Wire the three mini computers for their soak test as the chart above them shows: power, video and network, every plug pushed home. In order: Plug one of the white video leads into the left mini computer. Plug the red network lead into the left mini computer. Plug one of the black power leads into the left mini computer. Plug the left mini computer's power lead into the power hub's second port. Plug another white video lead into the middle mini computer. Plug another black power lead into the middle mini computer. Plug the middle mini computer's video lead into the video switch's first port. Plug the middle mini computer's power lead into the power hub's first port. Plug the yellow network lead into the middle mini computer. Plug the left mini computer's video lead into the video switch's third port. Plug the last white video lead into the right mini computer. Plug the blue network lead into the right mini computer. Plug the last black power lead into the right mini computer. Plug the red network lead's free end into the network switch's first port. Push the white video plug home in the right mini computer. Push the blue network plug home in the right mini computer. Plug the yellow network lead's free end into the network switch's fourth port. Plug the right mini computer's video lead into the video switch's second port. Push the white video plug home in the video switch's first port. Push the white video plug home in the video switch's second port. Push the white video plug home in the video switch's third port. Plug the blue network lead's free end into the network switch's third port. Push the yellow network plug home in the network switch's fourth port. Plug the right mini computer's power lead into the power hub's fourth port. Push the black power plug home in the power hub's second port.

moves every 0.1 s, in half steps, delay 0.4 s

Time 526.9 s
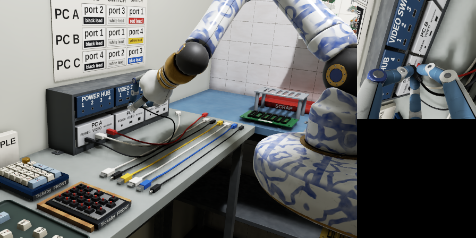C516 R466559480442561553546579459008t500486644i511503646m489503646e547469488

R489502504m517496490
hold
Rt500503498
Ri482496490
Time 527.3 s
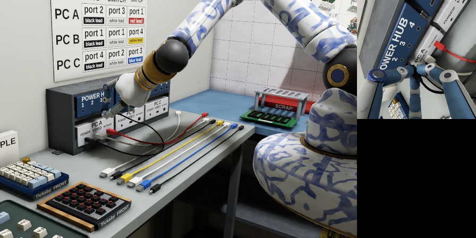C516 R451562473436566539557575467008t500486644i511503646m489503646e544473489

R499498502500500503500
R496498502502502507500
R493498502503502510500
R493498502504502508500t500503499
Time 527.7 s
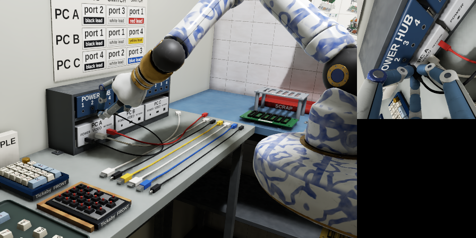C516 R451562473435566537558575468008t500486644i511503646m490503646e544473489

R496498502
hold
hold
R496500505
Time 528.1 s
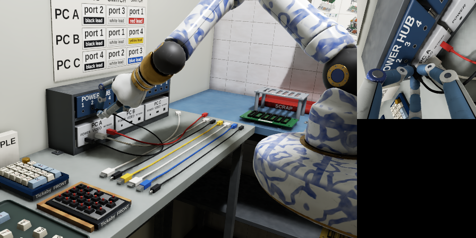C516 R450562474432563539554578468008t500486643i511503646m489503646e543474490

R494500505
R491500506498500499500
hold
R495498504
